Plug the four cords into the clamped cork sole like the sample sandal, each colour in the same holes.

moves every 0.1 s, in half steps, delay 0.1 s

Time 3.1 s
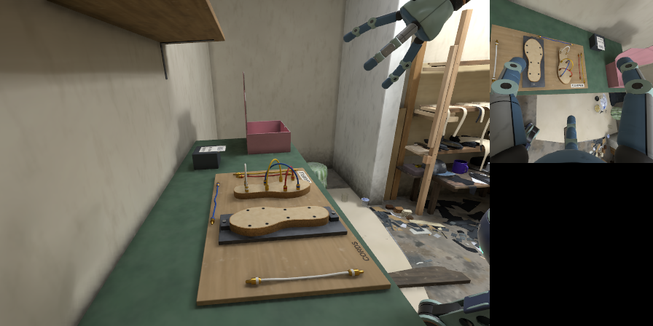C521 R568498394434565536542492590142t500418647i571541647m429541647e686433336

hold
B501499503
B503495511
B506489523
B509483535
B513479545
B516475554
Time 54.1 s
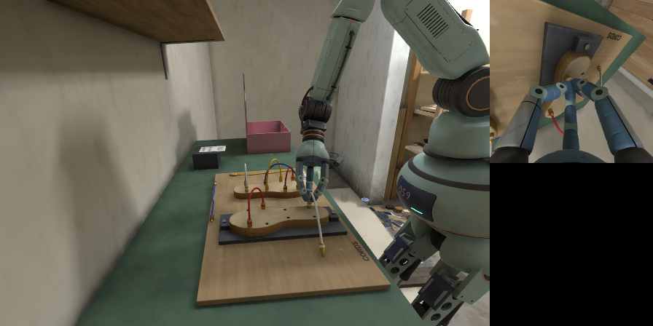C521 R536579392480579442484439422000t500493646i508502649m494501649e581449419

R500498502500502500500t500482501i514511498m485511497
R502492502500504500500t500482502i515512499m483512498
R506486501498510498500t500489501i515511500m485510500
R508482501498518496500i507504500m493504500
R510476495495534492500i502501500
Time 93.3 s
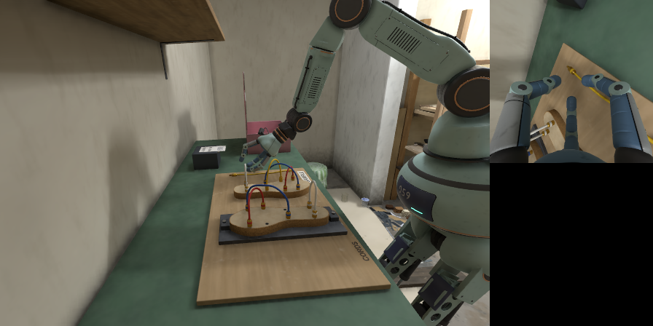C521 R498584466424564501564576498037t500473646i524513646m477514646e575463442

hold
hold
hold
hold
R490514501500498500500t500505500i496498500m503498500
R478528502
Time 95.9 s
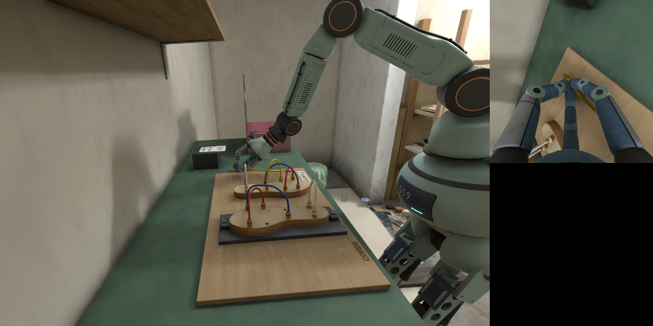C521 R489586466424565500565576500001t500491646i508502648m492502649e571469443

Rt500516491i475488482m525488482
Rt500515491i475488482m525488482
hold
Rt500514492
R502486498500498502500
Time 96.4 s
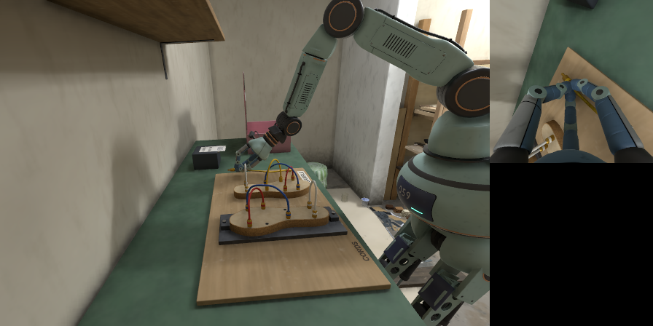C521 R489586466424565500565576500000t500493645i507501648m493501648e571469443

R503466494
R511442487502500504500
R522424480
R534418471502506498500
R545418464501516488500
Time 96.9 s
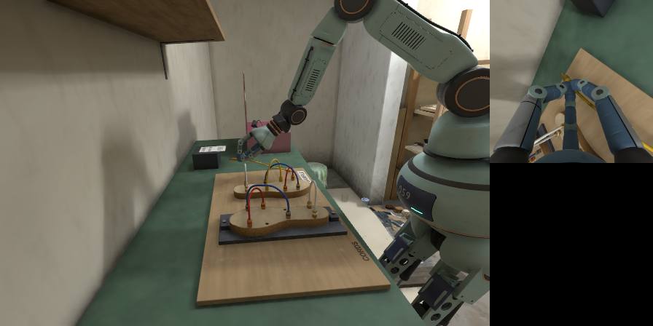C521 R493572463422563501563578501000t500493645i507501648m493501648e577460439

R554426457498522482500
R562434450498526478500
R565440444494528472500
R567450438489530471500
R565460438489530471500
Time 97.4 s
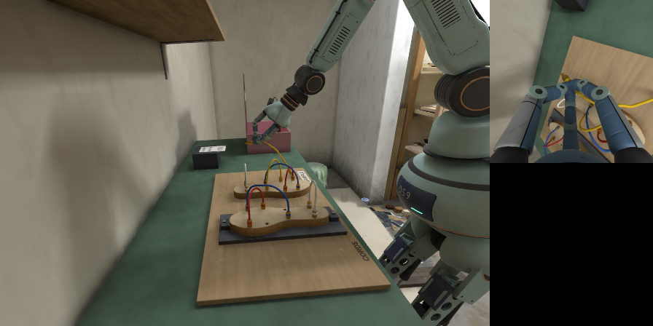C521 R511553449439578516576563481000t500494645i507501648m493501648e600436419

R564466432487532471500
R562474424483532469500
R557482419481530470500
R551486415481532470500
R544492412481534468500
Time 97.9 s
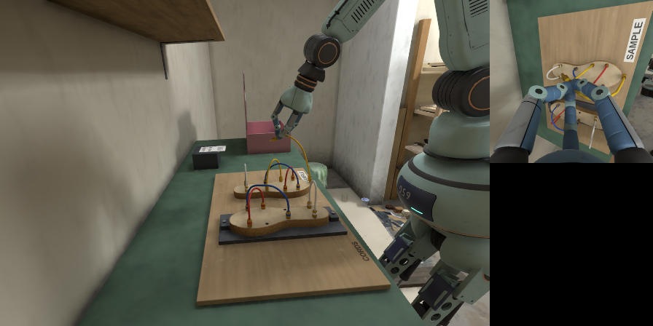C521 R527546429467593517578537450000t500494645i507501648m493501648e614430411

R532502411479534468500
R518510410477534468500
R505518415473534470500
R493526418467536473500
R482532431464536475500
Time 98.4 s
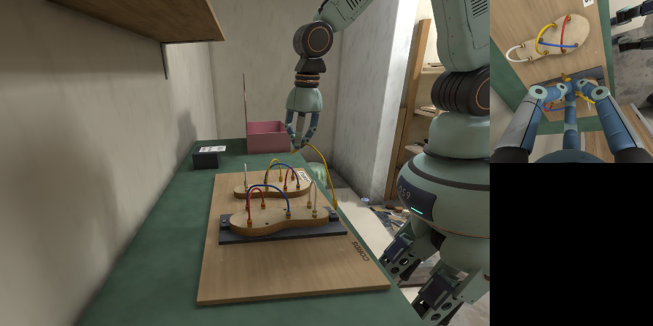C521 R533548407494600504565507425000t500494645i507501648m493501648e608432408

R475538442462536479500
R470542454460534481500
R466546461456534484500
R465550471457534486500
R464554477457536488500
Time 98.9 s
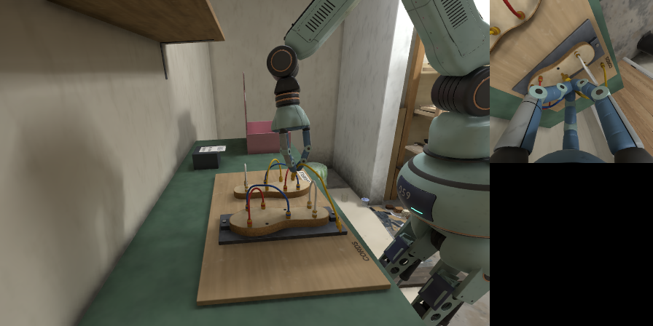C521 R526559392508594468536467413000t500494645i507501648m493501648e590442409

R469554489461534489500
R478552498467530491500
R486546503477524492500
R495534507486518495500
R498520504490512497500
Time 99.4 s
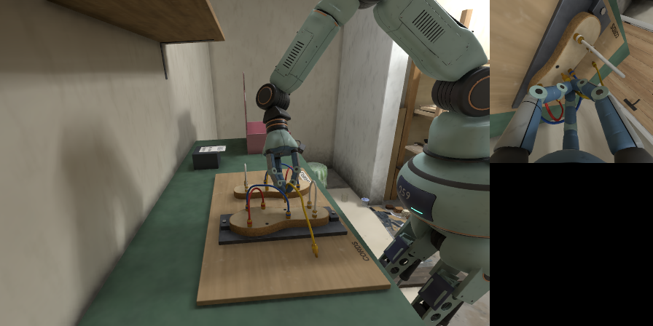C521 R520572389504580441510441420000t500494645i507501648m493501648e575455417

R500510504
hold
R502502500500502500500
hold
R500500500
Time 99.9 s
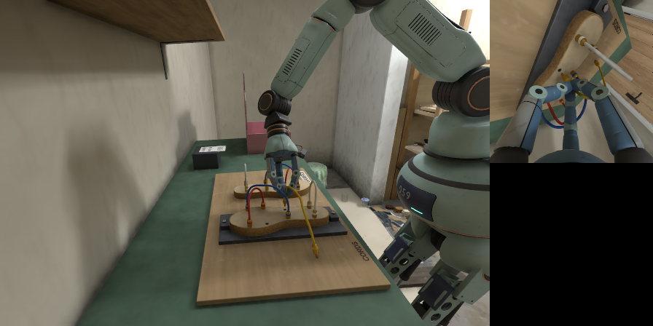C521 R520574390501578438505438422000t500494645i507501648m493501648e574457419

hold
hold
hold
R498506498496500496500
R496512498493500495500
R496514500496500496500
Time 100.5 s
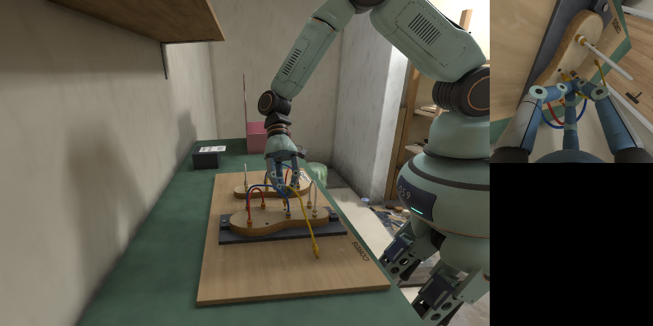C521 R520574390502577437505437423000t500494645i507501648m493501648e573458419

R498512500498500498500
R500510500
R500512500502500500500
R500514500504500500500
R500518498506500499500t500511494i477489484m523488484
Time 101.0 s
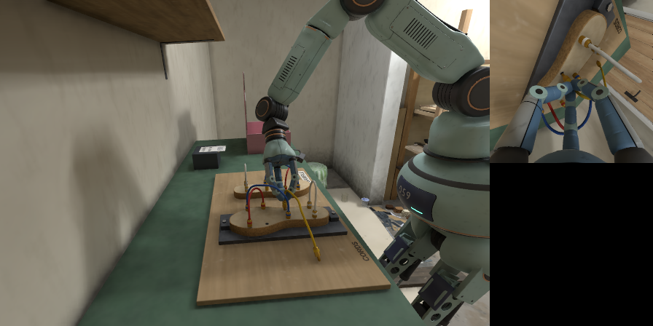C521 R520577390504576436504436424000t500495644i507502648m494503648e570461419

R500522498506500499500t500507497i482491489m518491489
R500526498506500499500t500502499i488493493m512493493
R500530498t500501500i489493494m511493494
R502534498m511491493
R502532496
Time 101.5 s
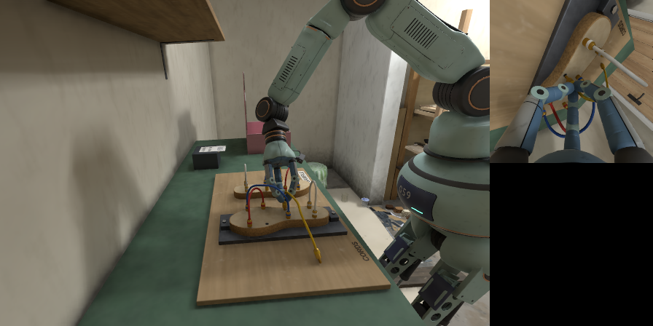C521 R520579390504578438504437422002t500497644i507511649m492508650e569462419

R500518498i487486492
R500492500t500502499i486492492m515492492
R500482498t500503498i484492491m516492491
R500484498t500502499i487495493m513494493
R500490500t500499500i490497495m510496495
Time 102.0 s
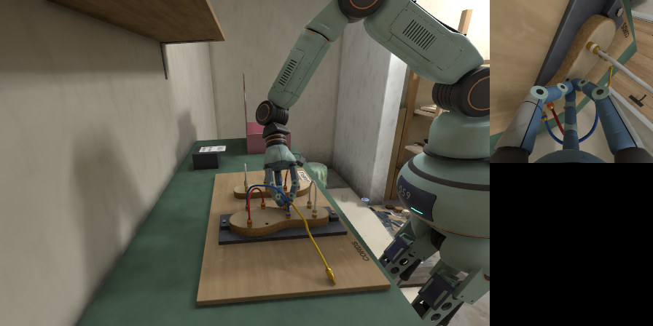C521 R520580390504579439504438421000t500494645i509502649m492503649e570461419

R500496500t500500499
Rt500501500
Rt500501500
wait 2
R500498502t500499500i492498496m508498496
R498492504t500491501i501503497m499503497
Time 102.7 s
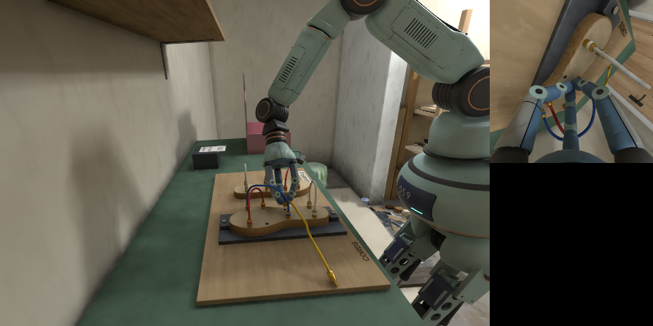C521 R520579390504579439504439421000t500493645i509502649m492503649e570461418

R499482510t500483501i511509498m489509498
R499472516t500482501i514511498m486510498
R498458524m486509499
R499452530m492505500
R498454528
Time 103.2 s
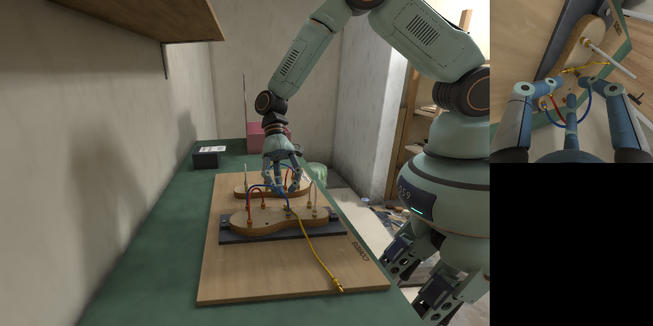C521 R519573393504579439503439421031t500475646i520511646m480511647e573457420

R498462522
R497480512
hold
hold
hold
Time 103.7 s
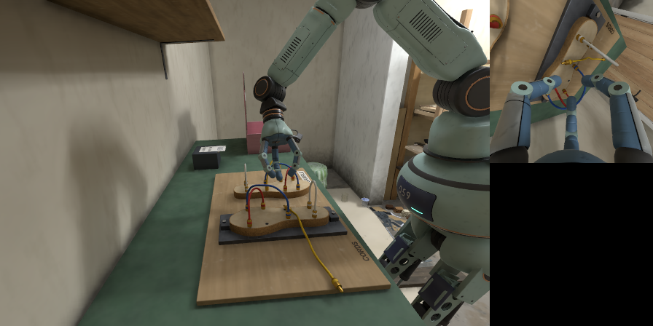C521 R519565398504579439503439421037t500474646i523513646m477513647e577454421

hold
R503484494500510496500
R505470486501522490500
R510466473502532480500
R513472463502540472500
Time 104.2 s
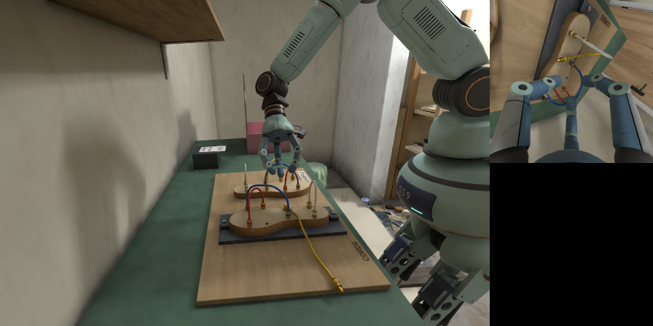C521 R520561396501579439491439421037t500474646i523513646m477513647e579451420

R512480459501546466500
R516488456498550460500
R516496454498550458500
R516502456498550458500
R514506457498550458500
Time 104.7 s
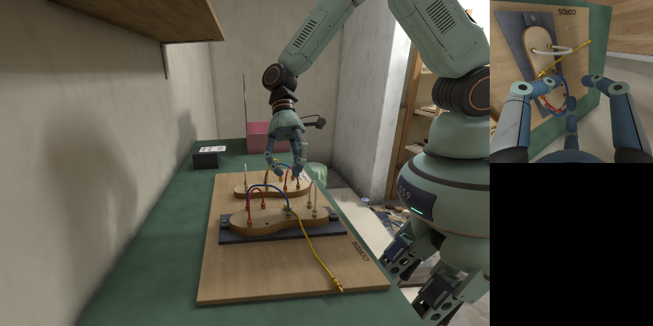C521 R524557383502579438434454440037t500474646i523513646m477514647e584446414

R514508459498550456500
R514510459498548454500
R513514461496548454500
R513516461496548454500
R511516463498548454500
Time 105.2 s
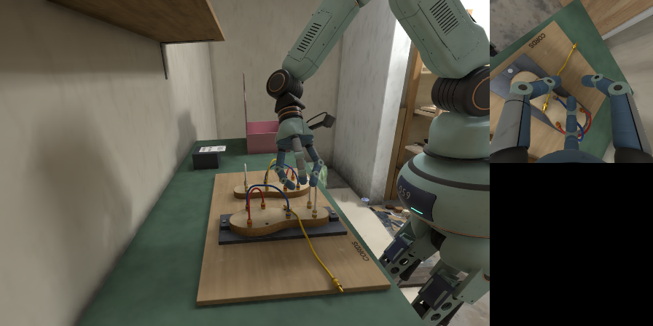C521 R528560372506576435403489479037t500474646i523513646m477514647e582448410

R511518463500548454500
R509520465498546454500
R509522465498546452500
R507524465500546452500
R505526465500546452500
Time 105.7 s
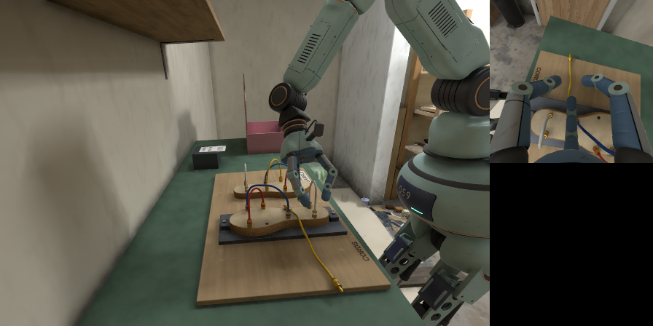C521 R530565363509572431406529518037t500474646i523513646m477514647e579451407

R505528465500544450500
R505530467502544450500
R503534468502544450500
R501538468502544450500
R501542470504542451500
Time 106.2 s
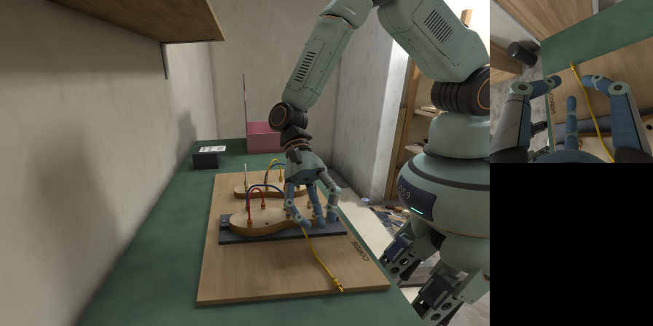C521 R531574353513568427444565551037t500474646i523513646m477514647e573458403

R502544474504536455500
R500540480503530464500
R499532488502522474500
R501520494501514484500
R502510498
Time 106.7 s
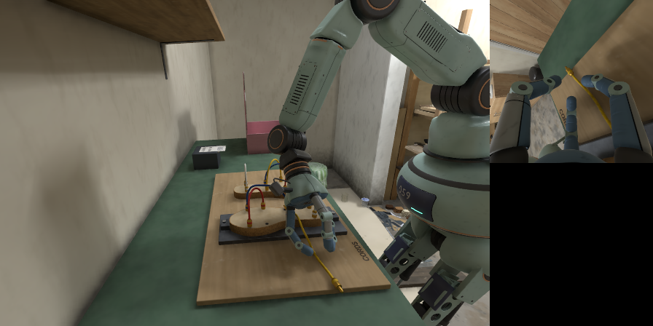C521 R532584347515564425486576563037t500474646i523513646m477514647e565468400

hold
R500500500500500500500
R500500500
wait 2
R507514485t500505500i496498500m504497500
R513528469
R513530465t500505500i496498500m505497500
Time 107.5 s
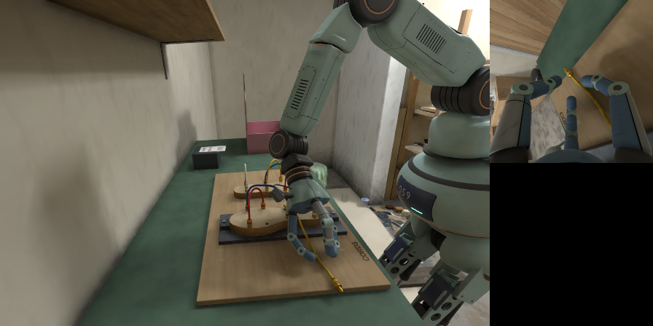C521 R533587344515564425487577563031t500477647i521512646m479512647e564470398

R508524473t500505500i496498500m505497500
R506520479t500505500i496498500m505497500
R503512486t500505500i496498500m505497500
R501510490t500505500i496499501m505499500
R501510494t500505500i497500501m504499500
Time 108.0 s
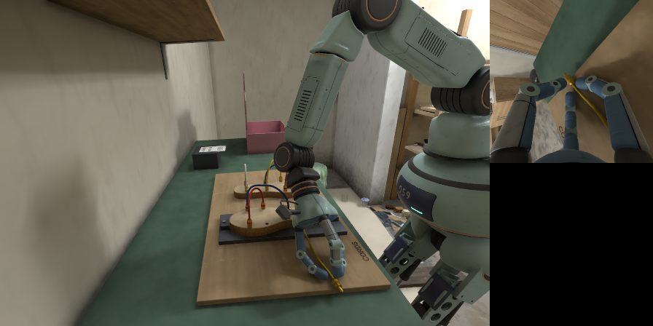C521 R534592339515564425487577563015t500484647i514506645m487505646e563473394

Rt500505500i497501501m504500500
R502508498t500505500i496501501m504501501
R500508498t500505500m504501501
R500506498t500500499i496502501m504501501
R500502498t500500499i496502501m504501501
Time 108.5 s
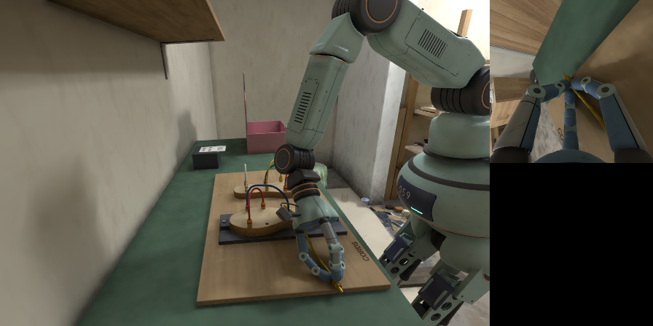C521 R534592339515564425487577563005t500489647i511502646m491502646e563473394

R502494498i495501501m505500501
R502484498i495501500m506500500
R500476498i493499499m507498499
R500476500i492498498m507497498
R500480500i492498498m504499498
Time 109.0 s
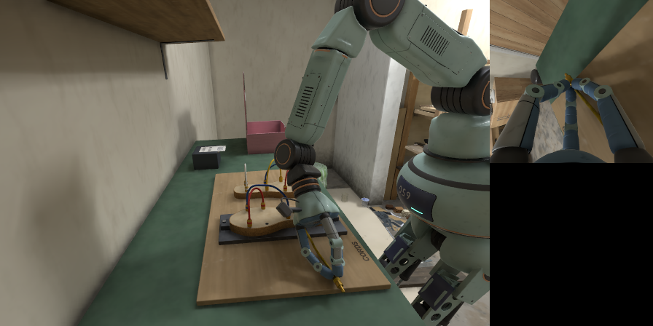C521 R534588338515564425487577563003t500489646i510503649m493503649e565470394

R500488500i494499497m506498497
Rt500507497i486495492m514493492
Rt500512494i480491487m522489486
Rt500515492i475489483m526487482
Rt500512493i477490485m523489484
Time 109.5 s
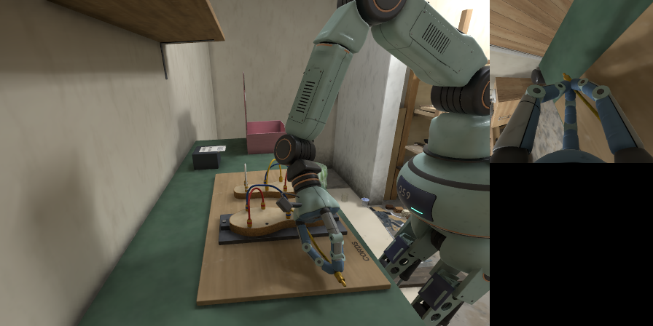C521 R534586338515564425487577563000t500492645i508501648m494501648e565469395

Rt500508496i482494490m518492489
R500496500500498500500t500503499i488497494m513495493
R502478498502494504500i489497494m511496494
R503458492505488508500
R501440488507478513500i488497494m512495493
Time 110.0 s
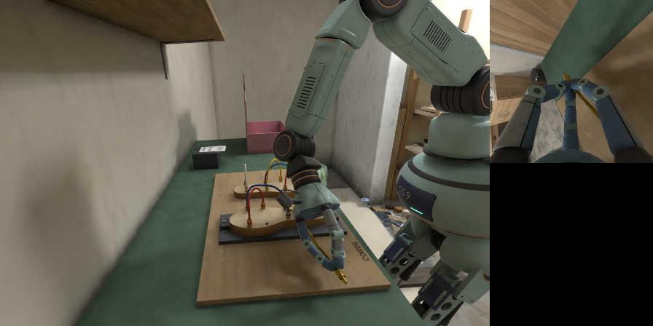C521 R535582338517566427482575564000t500491646i508501648m494501648e568465394

R495426484512468521500t500505498i487496494m513494493
R486420483516462525500t500506497i486495493m514494492
R480422484521460528500i485495492m515493491
R477430486525462530500t500507496i484494491m517492490
R475434488529464532500t500508496i483493490m518492489
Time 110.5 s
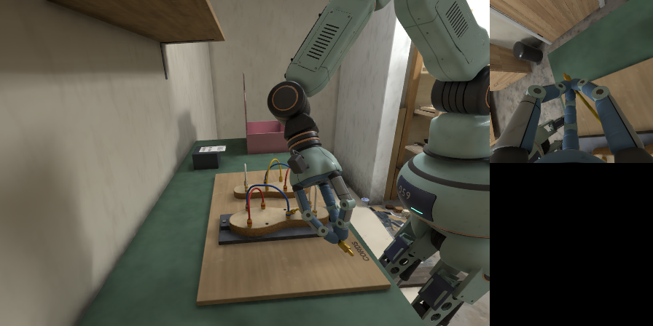C521 R532564335521580443449558563000t500491646i508501648m494501648e577455391

R473440492531468533500t500509495i482493489m519491488
R472442496531470535500t500510495i481492488m520491487
R472446500531470535500t500510494i480492487m521490486
R472448504533472537500t500511494i479491486m522489485
R473454510532474539500t500512494i478490485m523489484
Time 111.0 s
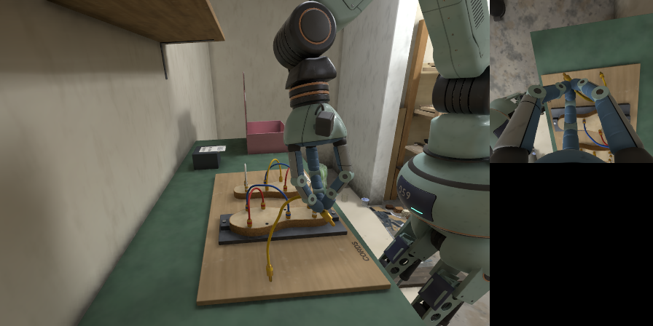C521 R523547335502597477416514553000t500492645i508501648m494501648e590445386

R473456516530474542500t500510494i479491486m522490485
R476458524528474542500m521490486
R477458530526472542500t500510495i479492487
R479464540522468542500t500508496i482493489m519491488
R482470552520464542500t500504498i487496493m514494492
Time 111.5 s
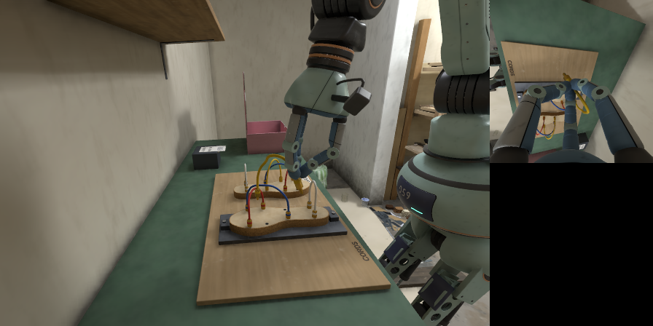C521 R515535343466594497409468527000t500492645i508501648m494501648e601438389

R489480559515462539500t500504498m513495493
R493488563513458533500t500505498m514494492
R500498568513454531500t500506497i485495492m515493491
R504508568513454529500t500507496i484494491m516493490
R508516568512452523500t500508496i483494490m518492489
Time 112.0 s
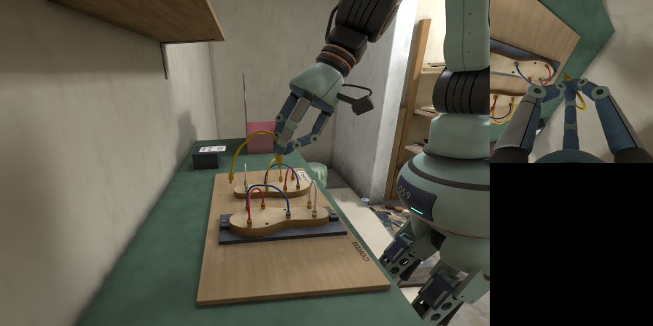C521 R513533360441580489421440486000t500492646i508501648m494501648e613431399

R510524567514450521500t500509495i482493489m519491488
R512530563514450517500i481492488m520491487
R513538561513450511500t500510494i480492487m521490486
R513546559510448505500t500511494i479491486m522490485
R513554553508448499500i478491486m523489485
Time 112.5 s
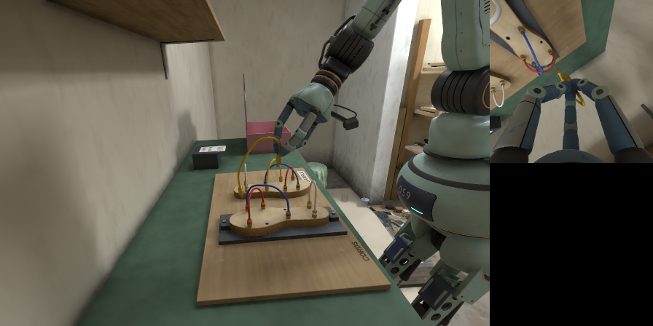C521 R516540375440574471444435450000t500492645i508501648m494501648e614430405

R512564549505448493500t500512493i477490484m524489483
R512568543503450492500t500513493i476490483m525488482
R509572537503450488500t500513492i475489482
R507578534501450486500i475489483
R502572524499458486500t500512494i477490485m523489484
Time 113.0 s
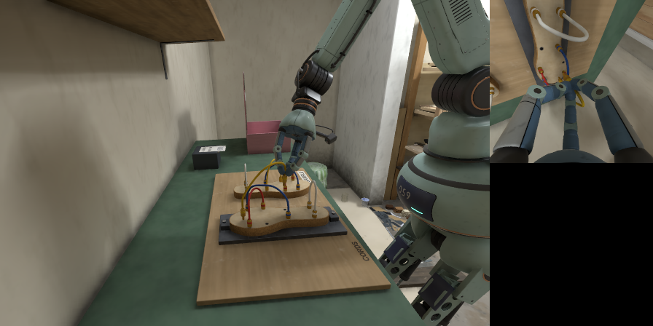C521 R520561388469580448472440425000t500492645i508501648m495501648e591441413

R499564516499466488500t500507497i482493490m518492489
R499548508499476492500t500503499i488497494m513495493
R498532502500486496500m512495494
R500518500500492498500t500504498i488496493m513495493
R500508500t500505497i486495492m514494491
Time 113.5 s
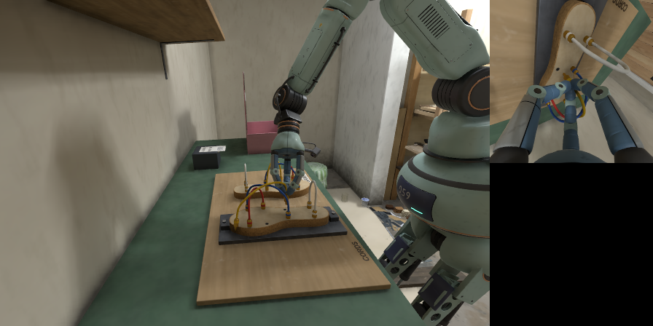C521 R521573390487581443485441421000t500491646i508502648m494501649e579451417

R500502500t500506497i485495492m515493491
Rt500507497i484494491m517492490
Rt500508496i483493490m518492489
Rt500509496i482493489m519491488
Rt500509495i481492488m520491487
Rt500510494i480492487m521490486
Rt500509495i481492488m519491487
Rt500504498i487495493m514494492
Rt500503499i488496494m512495493
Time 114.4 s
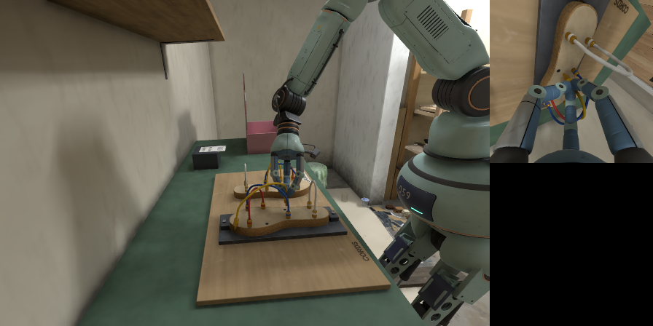C521 R521573390487581443485441421000t500492645i508501648m495501649e579451417

R498504502
R496508502t500505498i487495493m514494492
R494512505t500506497i486495492m515493491
R494512505498500502500t500507496i484494491m516492490
R496510502t500508496i483493490m517492489
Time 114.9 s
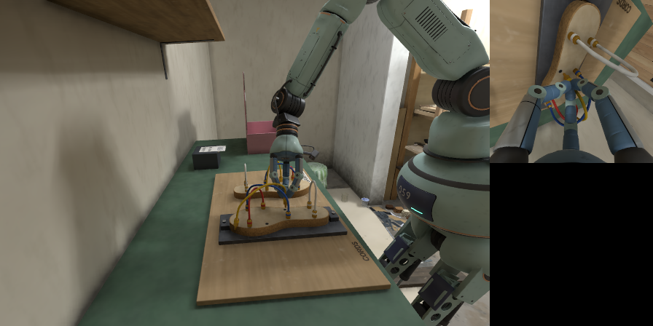C521 R520575391486581443485441421000t500492646i508502648m494501649e577453418

R500508500i482493489m518491488
R500510500t500509495i481492488m520491487
R500510500t500510495i480492488m521490487
R500506500t500506497i485494492m516493491
Rt500503498i488496493m513494493
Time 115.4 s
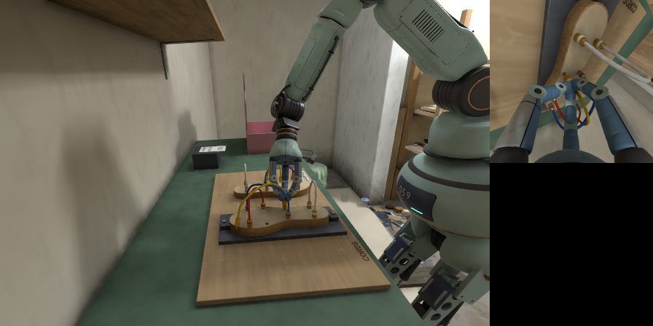C521 R519578391486580442485440421000t500492645i508502648m494501649e576454418

Ri488496494
hold
hold
R502510500
R502516500
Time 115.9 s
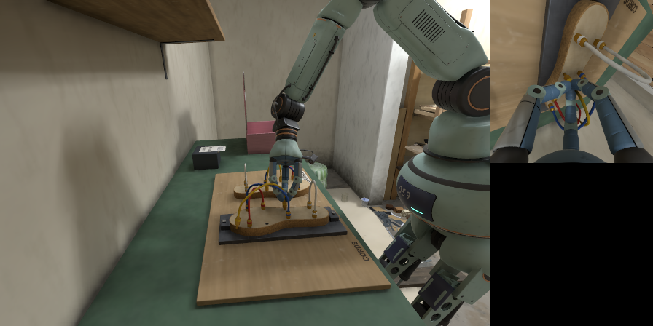C521 R519578391486580442485440421000t500491645i508502649m494502649e575455418

R502518502
R500520502
R500522500t500504499
R500522498
R500520498i488494493
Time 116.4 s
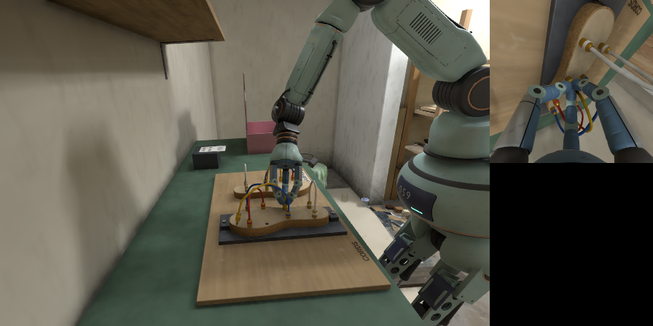C521 R520581391486580442485440421000t500493645i508504649m495504649e574456419

R500516496
R500506496
R500498496
R500496496
R500496498
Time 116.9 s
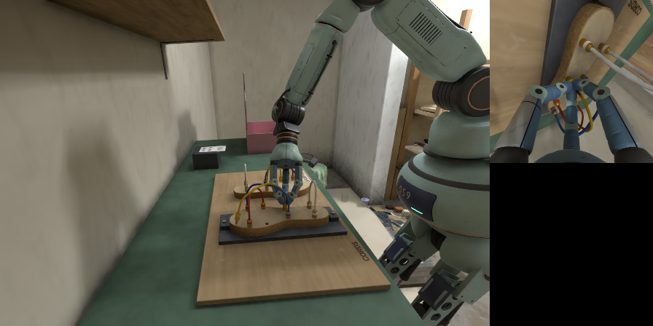C521 R520580391486580442485440421000t500493646i508503648m495503649e575456418

hold
hold
Rt500505498i486495493m514493492
Rt500505497i485494492m515493491
Rt500504498i487495494m513494493
